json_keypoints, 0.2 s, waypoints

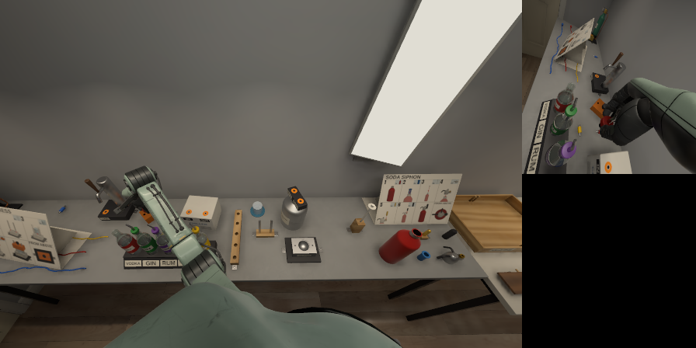R -19 708 320, 0 -1 -100, -32 95 -1, 19, tips 18 38 148, 28 75 150, 5 76 150, -16 69 146. Base. Head 51 46. Camera 81 63 982, 44 54 -72, 78 -63 0
{"arm": {"points": [-19.7, 709.4, 439.8, -13.0, 689.9, 320.0, -25.3, 726.7, 319.6], "thumb": [18.3, 37.6, 148.3], "index": [27.9, 75.2, 150.4], "middle": [5.2, 75.8, 149.8], "ring": [-15.8, 69.1, 145.5]}, "base": [0.0, 0.0, 0.000], "head": [0.888, 0.807]}

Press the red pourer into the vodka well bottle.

{"arm": {"points": [-66.7, 725.5, 453.5, -62.6, 713.7, 333.6, -70.2, 736.6, 333.5], "thumb": [21.3, 61.6, 140.3], "index": [26.9, 59.2, 145.4], "middle": [5.5, 67.9, 146.9]}, "base": [0.0, 0.0, 0.001], "head": [0.890, 0.807]}
